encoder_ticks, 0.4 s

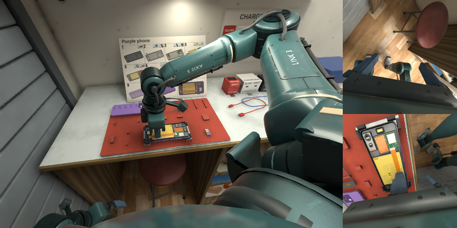R joints 115 49 -123 120 -83 70 3, 385 -204 905, 0 0 -100, -88 47 0, 0. L joints 6 24 -41 113 -147 80 -130, 324 54 689, 10 -38 -92, 4 -92 38, 110. Torso joints 355. Base. Head -37 42. Camera 95 -50 1290, 60 -45 -66, -60 -80 0
3357,2610,646,3419,1109,2847,2083,0,2114,2324,1576,3336,376,2957,570,110,355,0,0,2048,1631,2522

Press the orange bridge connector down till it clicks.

3363,2616,651,3423,1118,2855,2080,0,2113,2324,1576,3339,376,2960,571,110,354,0,0,2048,1632,2523
